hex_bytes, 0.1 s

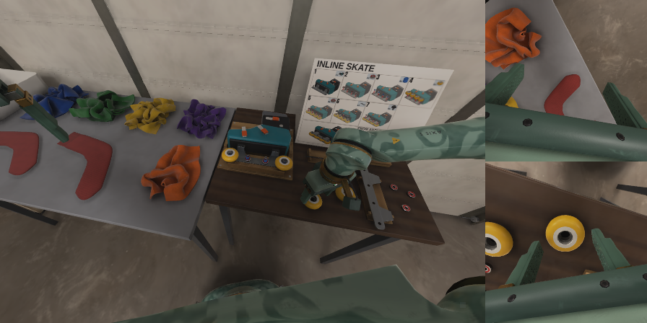R 218 468 229, 0 100 0, -95 0 -32, 68. L -366 208 183, 0 100 0, -81 0 -59, 110. Base. Camera 1316, 0 80 61, 100 0 0

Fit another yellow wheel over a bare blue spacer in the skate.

7FD7F883080080080060C800800800800800800000800800800
